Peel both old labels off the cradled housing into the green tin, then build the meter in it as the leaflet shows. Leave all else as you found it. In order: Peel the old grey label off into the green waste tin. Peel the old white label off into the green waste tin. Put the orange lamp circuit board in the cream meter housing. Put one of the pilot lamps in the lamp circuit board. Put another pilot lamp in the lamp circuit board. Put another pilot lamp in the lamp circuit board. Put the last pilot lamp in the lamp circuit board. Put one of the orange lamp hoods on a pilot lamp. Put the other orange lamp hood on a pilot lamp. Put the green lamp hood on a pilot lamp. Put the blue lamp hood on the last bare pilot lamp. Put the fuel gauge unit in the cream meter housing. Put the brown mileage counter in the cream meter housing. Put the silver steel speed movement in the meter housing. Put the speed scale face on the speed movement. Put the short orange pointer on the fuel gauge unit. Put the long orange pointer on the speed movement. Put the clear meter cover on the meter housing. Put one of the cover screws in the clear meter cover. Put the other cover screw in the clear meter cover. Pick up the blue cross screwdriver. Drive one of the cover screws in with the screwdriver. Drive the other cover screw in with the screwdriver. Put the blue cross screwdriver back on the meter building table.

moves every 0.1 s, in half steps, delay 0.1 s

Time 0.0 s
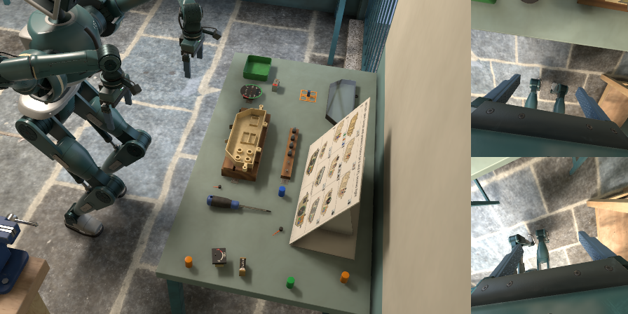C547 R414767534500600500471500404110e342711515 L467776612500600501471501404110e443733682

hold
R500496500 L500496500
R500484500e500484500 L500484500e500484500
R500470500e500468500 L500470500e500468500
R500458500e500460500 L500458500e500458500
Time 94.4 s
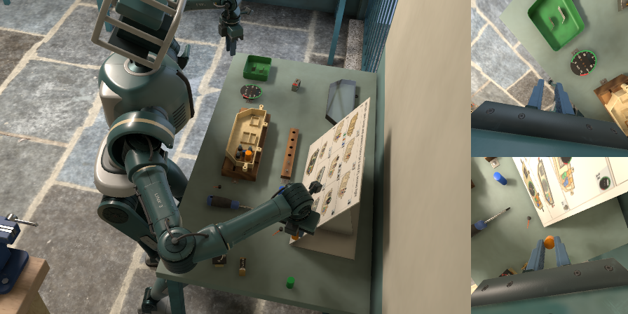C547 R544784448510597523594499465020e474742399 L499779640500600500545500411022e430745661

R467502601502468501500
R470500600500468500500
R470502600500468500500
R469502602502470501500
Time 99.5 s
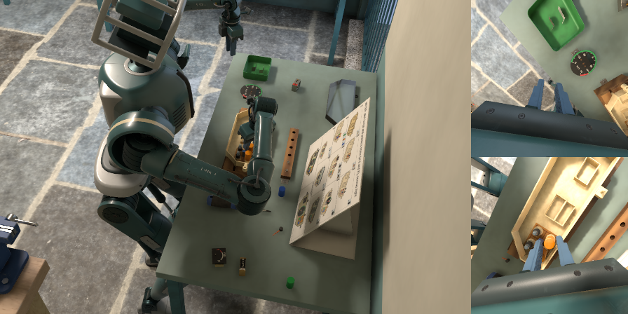C547 R517794534485597521583500556028e516751448 L499779640500600500545500411022e430745661

R511468456498514499500
R519480424496522500500
R523492408493526501500
R525498400493530501500
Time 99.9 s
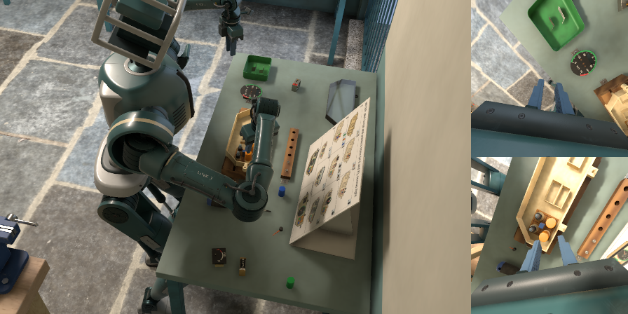C547 R521789520489597520590502543034e512748436 L499779640500600500545500411022e430745661

R525500400494532499500
R524502399494532499500
R524504399493530501500
R525502400493530501500
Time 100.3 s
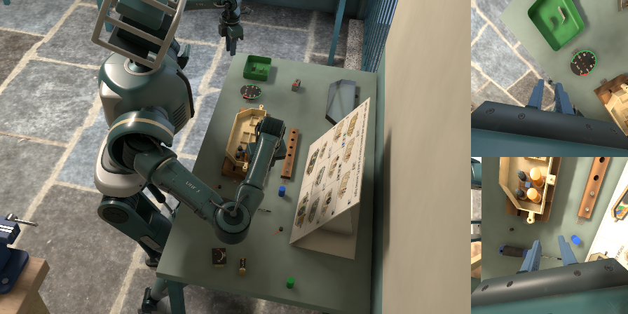C547 R526789497494598518598503520034e500746419 L499779640500600500545500411022e430745661

R525502400493530501500
R526502398493530501500
R526502398493530501500
R525500400491530500500
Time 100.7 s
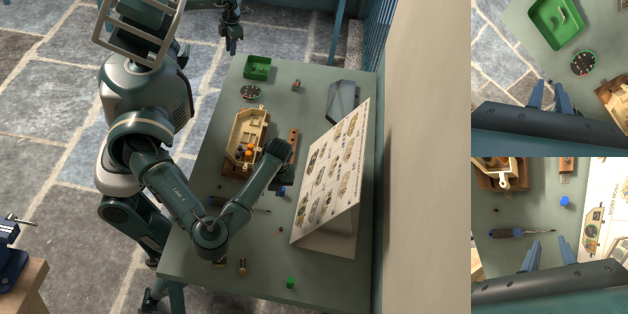C547 R531790477497599514600504499034e491745410 L499779640500600500545500411022e430745661

R524500399492530498500
R524502399494530499500
R526502398493532501500
R525502400493532501500
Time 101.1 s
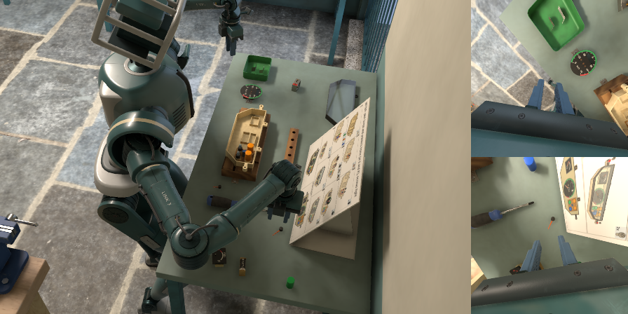C547 R538790452500600509596503473034e478742401 L499779640500600500545500411022e430745661

R524504399494530499500e467486484
R524508399494530499500
R523522403493532501500
R520534413492532502500
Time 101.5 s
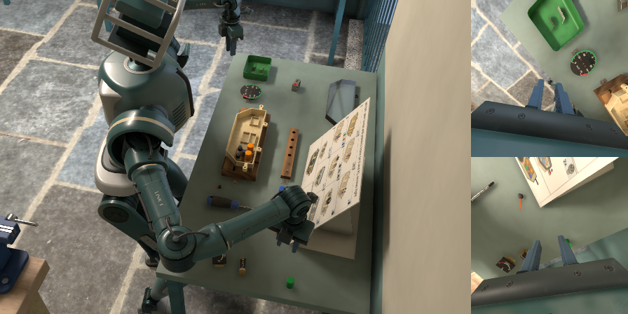C547 R543792430501600504587501450034e472740399 L499779640500600500545500411022e430744661

R516542429493528501500
R513542448495522502500
R507532467497514501500
R504520484498508499500
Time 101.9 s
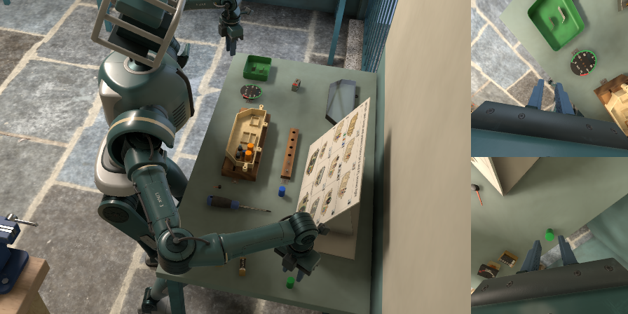C547 R546801418500600500577500436034e472742399 L499779640500600500545500411022e430744661

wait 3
R500500500
hold
hold
R498510504501500503495
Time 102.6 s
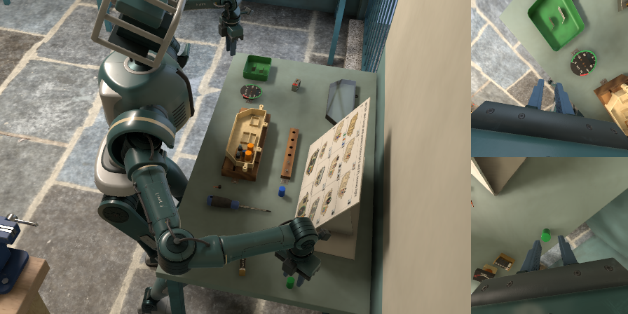C547 R546802417501600500576499435034e472742399 L499779640500600500545500411022e430744661

R498520508
R498526508
R497526505500502500500
R498522504
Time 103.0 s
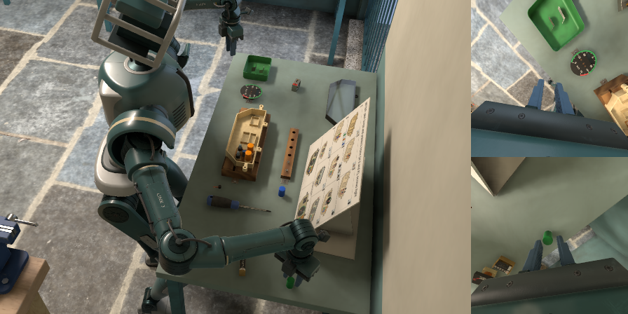C547 R545806418499600500576501435029e473744399 L499779640500600500545500411022e430744661

R499516502
R500508500
R500502500
hold
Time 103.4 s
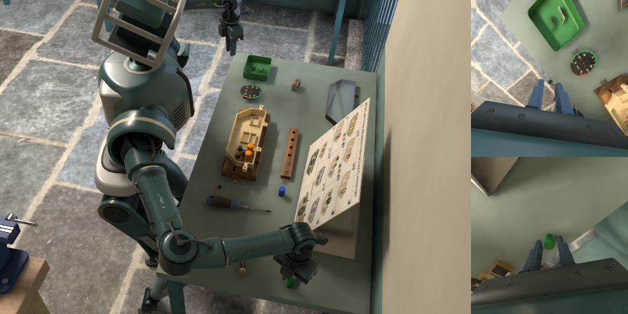C547 R545809418499600500576501435029e473745399 L499779640500600500545500411022e430744661

R500500500500500500495
hold
R500500500500500500495
hold
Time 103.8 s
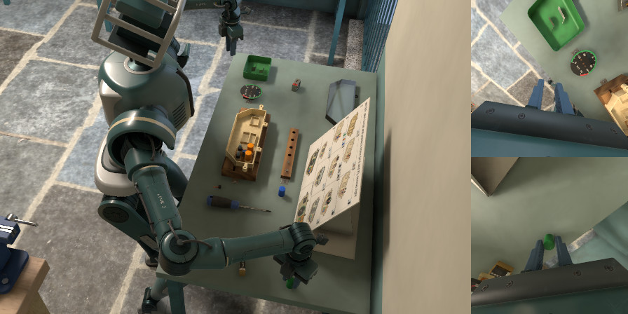C547 R545809418499600500576501435021e473745400 L499779640500600500545500411022e430744661

R500500500500500500495
hold
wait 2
R500488500
R499472502500498500500
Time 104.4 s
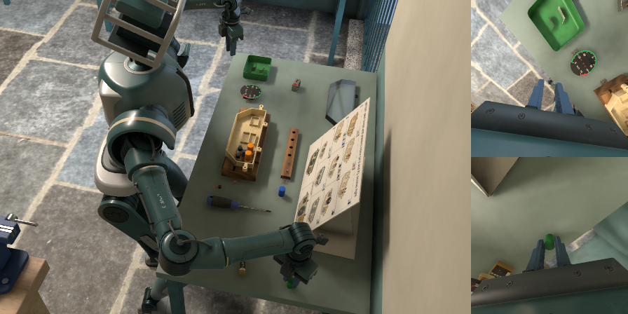C547 R545809418499600500576501435020e473745400 L499779640500600500545500411022e430744661

R494448515500490500500
R490428531500482500500
R486420547500476500500
R482424561500472500500
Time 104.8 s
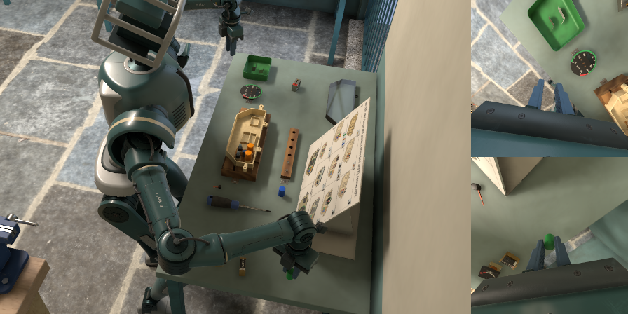C547 R544796423500600500582500442020e472741399 L499779640500600500545500411022e430744661

R476446576500470500500
R472468588500468500500
R471486594502470501500
R472496596502472501500
